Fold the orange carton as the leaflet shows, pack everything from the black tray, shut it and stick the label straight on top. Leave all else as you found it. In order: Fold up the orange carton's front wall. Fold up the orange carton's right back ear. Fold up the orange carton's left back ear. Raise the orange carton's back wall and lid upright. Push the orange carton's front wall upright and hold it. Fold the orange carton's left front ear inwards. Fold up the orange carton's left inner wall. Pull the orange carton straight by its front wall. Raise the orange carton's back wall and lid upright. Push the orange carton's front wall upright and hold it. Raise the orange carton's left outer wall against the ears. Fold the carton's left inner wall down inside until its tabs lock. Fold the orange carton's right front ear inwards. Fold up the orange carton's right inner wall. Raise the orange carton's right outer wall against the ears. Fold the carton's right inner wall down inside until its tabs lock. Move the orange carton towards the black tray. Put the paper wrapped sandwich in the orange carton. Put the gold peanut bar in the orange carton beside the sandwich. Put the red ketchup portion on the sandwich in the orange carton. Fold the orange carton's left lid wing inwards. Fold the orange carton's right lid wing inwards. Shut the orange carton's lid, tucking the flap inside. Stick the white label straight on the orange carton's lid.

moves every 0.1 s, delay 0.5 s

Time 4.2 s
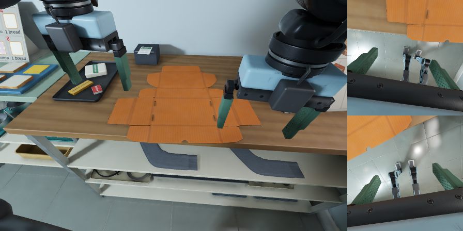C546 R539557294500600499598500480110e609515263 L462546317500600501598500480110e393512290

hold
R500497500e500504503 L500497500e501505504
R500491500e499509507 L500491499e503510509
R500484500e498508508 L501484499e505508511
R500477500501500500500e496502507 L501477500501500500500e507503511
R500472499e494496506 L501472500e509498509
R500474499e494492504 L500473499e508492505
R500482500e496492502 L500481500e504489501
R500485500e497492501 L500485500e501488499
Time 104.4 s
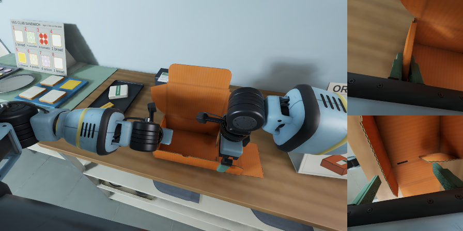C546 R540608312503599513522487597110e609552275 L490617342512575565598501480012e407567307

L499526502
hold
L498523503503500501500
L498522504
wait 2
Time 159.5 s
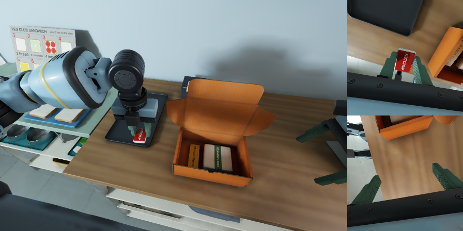C546 R589591297466594507521500598110e643545224 L479594321500600500599500489035e402552307

L555502496501500499500e553499499
L553503496e551499496
L548503497e547499494
L543501498e541498492
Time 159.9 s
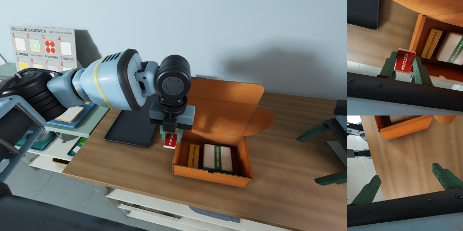C546 R589591297466594507521500598110e643545224 L504596317499600499598501482035e425552314

L535502498e534498491
L527501499
L515501500
L504501500501500500500
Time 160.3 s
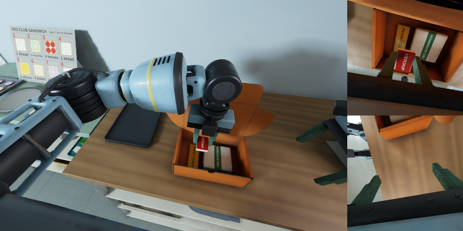C546 R589591297466594507521500598110e643545224 L528597316499600499598500482035e449552314

hold
hold
hold
hold
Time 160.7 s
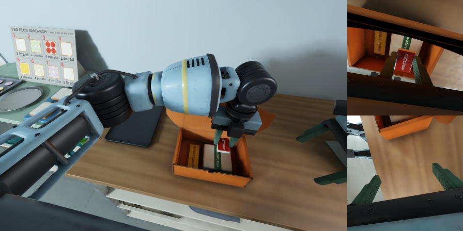C546 R589591297466594507521500598110e643545224 L542598315500600499598500482035e465551311

L501515498
L502530497
L502535498
L501530500
L500524500
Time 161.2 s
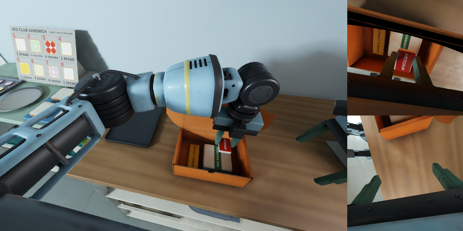C546 R589591297466594507521500598110e643545224 L543598315500600500598500483035e466551310

L500517499500500500510
L500509499
L500503500
hold
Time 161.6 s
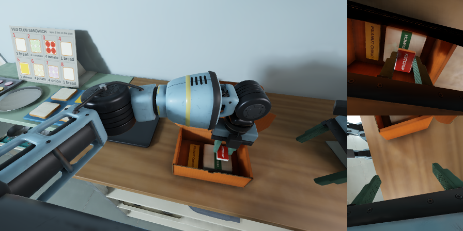C546 R589591297466594507521500598110e643545224 L543610314500600500599500483035e467557310

hold
hold
hold
hold
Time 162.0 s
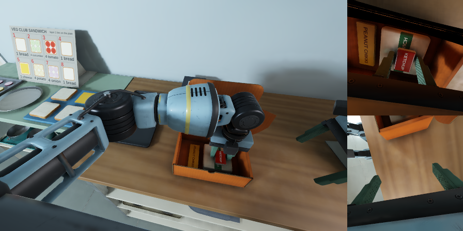C546 R589591297466594507521500598110e643545224 L543616314499600500599501483045e467561309

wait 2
L500482500e499488503
L499464500e498480504
L494453500e494475505
L487451501500501499495e486475507
L476463503504510494500e465484511
L467477505508521488500
L463486505509527484500
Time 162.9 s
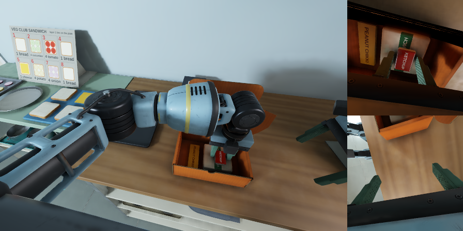C546 R589591297466594507521500598110e643545224 L543613314500600500599500483045e467559309

L464491504510530482500
L465491503511531482500
R500498501500500501460 L465491502511531482500
R496490508501499506460 L466492505511530482500
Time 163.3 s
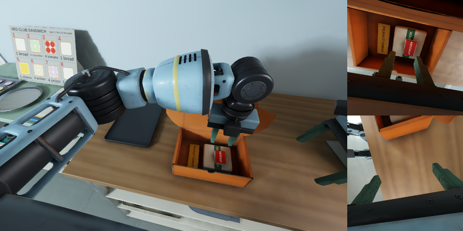C546 R589591297466594507521500598110e643545224 L537593315504600503597497476040e458549313

R493482517503499513460 L467493508510530482500
R492477522503499517460 L470495512510529483500
R491475523503499518472 L474496515509526484500
R490474524504499518500 L478497517509525485500
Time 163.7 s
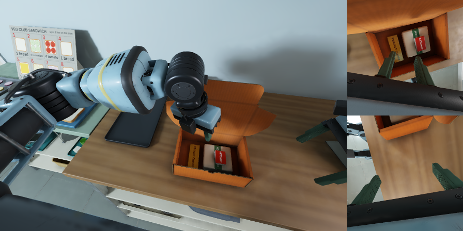C546 R589591297466594507521500598110e643545224 L521587317534593513574482435040e428553314

R490476523504499517500 L480498518509524485500
R489478523503499517500 L481499519509523486500e491524486
R485481526503499517500 L477500526507519489500e500527491
R480485528504499516500 L472502535505513492500e504517497
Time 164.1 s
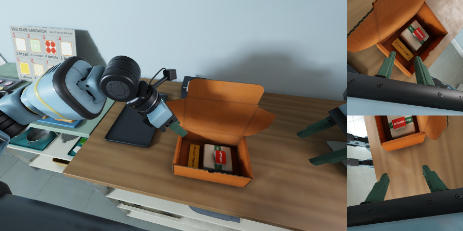C546 R587584303451587510520500598064e643545226 L506584320562578507533482407040e399561304

R479492525502499511500 L481504545503507495500e514507508
R481498520501500504500 L496505551e527500518
R488501512 L517505540
L534504521501500501500
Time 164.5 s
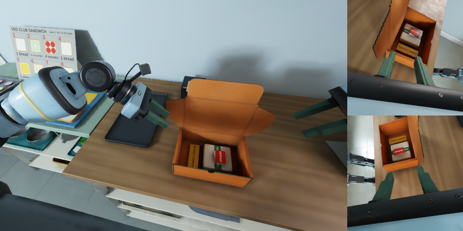C546 R582573314429570512518500598050e641547233 L496583329578563493495494400040e389569296

L537503505
R501500499 L532500497
L519500496
L507500498
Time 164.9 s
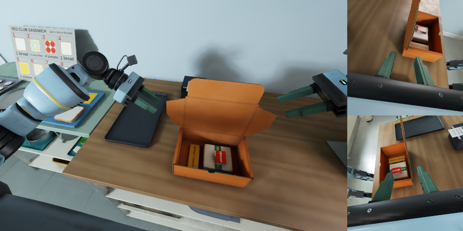C546 R573569324419557513517500599050e637549243 L488584348581557486483499401040e396573298

hold
hold
R487507503500500500480
R475514506e495502510
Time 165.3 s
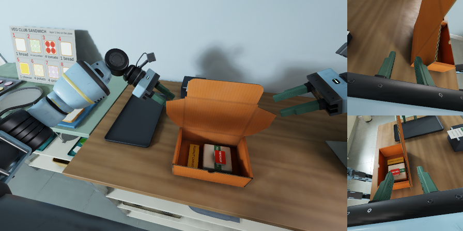C546 R572569325419557514517500599050e636549244 L501585353581557486483500402040e408574305

R470516507
R472514507
R476514506
R480511505
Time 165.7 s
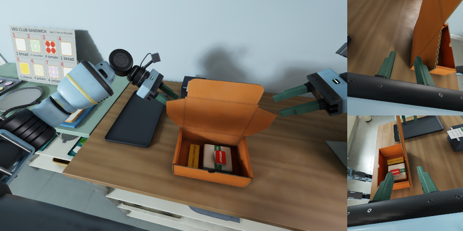C546 R572570325419557514517500599050e636549244 L503585352581557486483500401040e409574305

R489507503
R497502500
hold
R500499500500500500470
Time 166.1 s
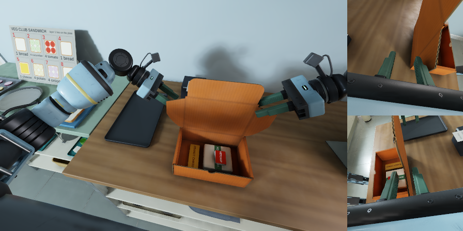C546 R559576328419557514517500599030e634551249 L503585352581557486483500401040e409574305

hold
hold
hold
R501501500 L500500498
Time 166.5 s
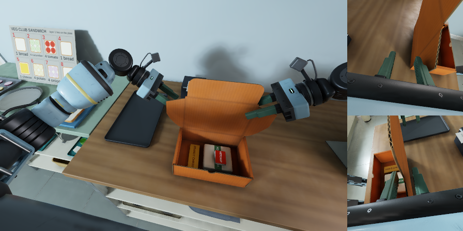C546 R555579329419557514517500599030e632552251 L503585352581557486483500401040e409574305

R501502500 L496501490
R502503500 L493501482500500500503
R502504500 L495500479e483500492
L499500479500501500503
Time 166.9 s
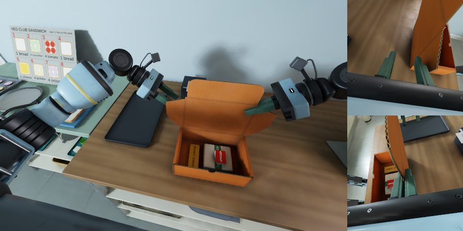C546 R555579329419557514517500599003e632552252 L503585352581557486483500401040e409574305

L504500479
L509500479500501500503
L514500482
L518501485
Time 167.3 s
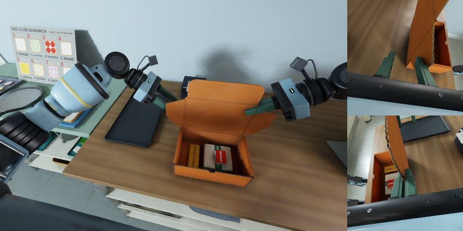C546 R555579329419557513516500599003e632552252 L501585347581557486483500401043e405575303

L521501490
L522501493499500500494
L523500497500500500500
L522500499500500500480
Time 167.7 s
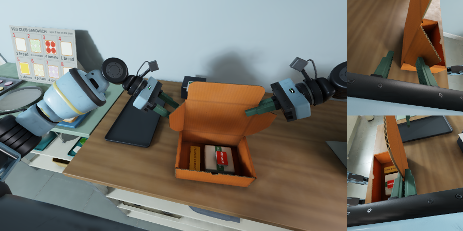C546 R555579329419557511514500599003e632553252 L504585338581557487483501401048e401575301

L519500501500501500500
L517500501500502500490
L514500502500502500486
L512500501500503500480
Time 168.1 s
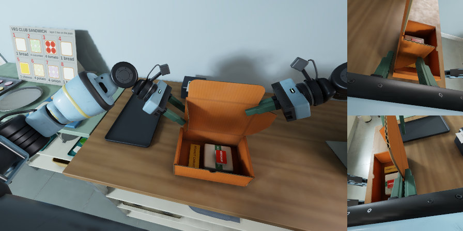C546 R555579329419557514517500599003e632553252 L512586334581557486483500401043e405576302

L508500501
L506500500
L504502499
L504503499
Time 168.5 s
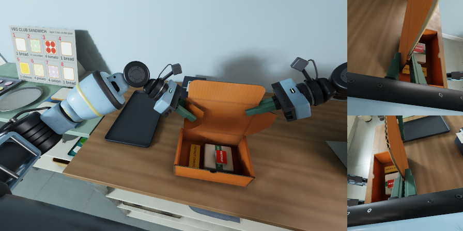C546 R555579329419557513516500599003e632553252 L520585335580557485481500402015e412576305

hold
hold
R497502501500501500538
R499500501
